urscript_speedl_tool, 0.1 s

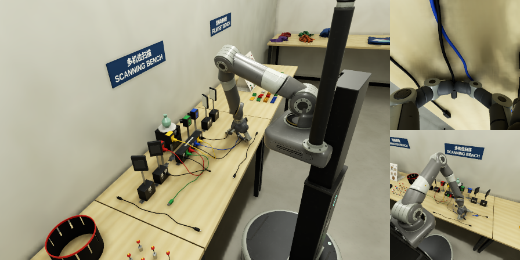R 247 951 1379, 19 96 20, -59 -4 81, 0, tips 0 -14 157, 30 124 157, 0 9 160, -30 124 157. Base. Camera 956, -4 52 85, 100 8 0

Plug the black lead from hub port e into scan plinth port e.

speedl(in_tool([0.000, 0.000, 0.000, 0.00, 0.00, 0.00]), a=5)
rq_move(255)
set_thumb([0.000, 0.053, -0.027])
set_index([0.000, -0.051, 0.041])
set_middle([0.000, -0.094, -0.057])
set_ring([0.000, -0.051, 0.041])
set_base([0.000, 0.000, 0.00])
